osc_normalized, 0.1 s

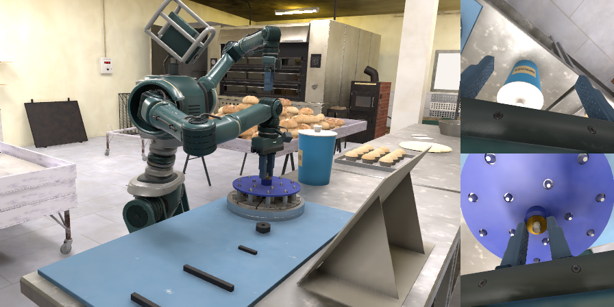R 410 -190 122, -1 1 -100, -49 -87 0, 26. L 356 217 375, 0 0 -100, 0 100 0, 110. Base. Camera 540 -1359 436, -20 96 -21, 98 21 3

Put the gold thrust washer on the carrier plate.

[0.000, 0.000, -0.008, 0.000, 0.000, 0.000, 1.00, 0.000, 0.000, 0.000, 0.000, 0.000, 0.000, -1.00, 0.000, 0.000, 0.000]
